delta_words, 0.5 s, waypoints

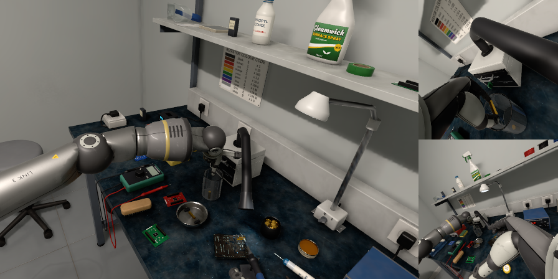R 25 290 149, -57 44 69, 78 2 63, 81, tips 13 -10 103, 18 89 104, 3 90 105, -11 90 102, -24 88 86. L 73 531 713, 0 100 1, -13 1 -99, 16, tips 12 -18 104, 12 -58 105, 6 -37 59, -8 -34 53, -18 -33 47. Camera 646, 5 50 86, 99 -10 0

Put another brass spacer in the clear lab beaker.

R right 0 L down 16 tipaway 0 close 4t500498500i500503499m500500500r500500501l500500500
